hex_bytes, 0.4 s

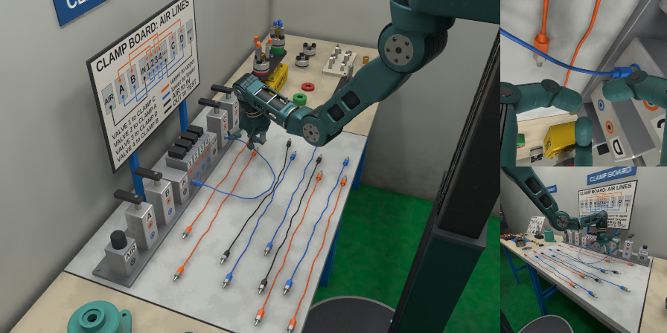R -9 903 1255, -24 83 50, -75 -49 45, 29, tips 0 -11 133, 25 14 136, -25 14 136. Base. Camera 973, 0 64 77, 100 0 0

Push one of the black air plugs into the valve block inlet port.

6846B079780A6E2B2FCDF8007C18127BF7E27FC8387E07FB800800800
